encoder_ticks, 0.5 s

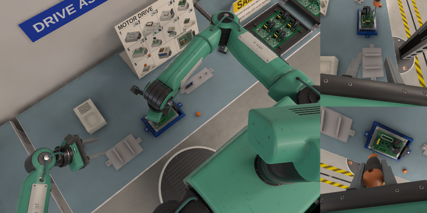R joints 79 10 -86 116 -99 96 72, 392 63 214, 1 1 -100, 54 -84 -1, 32. L joints 60 83 -71 116 -52 67 -81, 426 312 223, -13 -72 -68, -98 18 -1, 48. Torso joints 734. Base. Camera 174 228 1064, 27 -22 -94, -62 -79 1
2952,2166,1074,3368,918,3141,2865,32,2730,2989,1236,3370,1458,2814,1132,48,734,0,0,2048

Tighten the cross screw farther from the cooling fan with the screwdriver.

2985,2165,1044,3368,940,3104,2146,12,2730,2989,1236,3370,1458,2813,1132,48,734,0,0,2048
